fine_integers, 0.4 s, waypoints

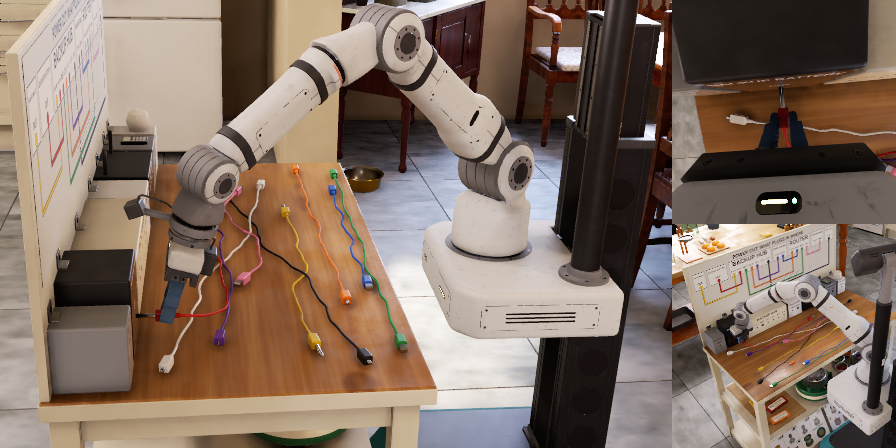R 648 361 811, 28 0 -96, 2 -100 0, 14. Base. Camera 555 1654 1471, -11 -92 -37, -99 11 3
64772,36134,81070,-31075,-343,-4485,1397,0,0,0

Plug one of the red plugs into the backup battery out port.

67253,36194,81029,-31062,-334,-4514,0,0,1,-2
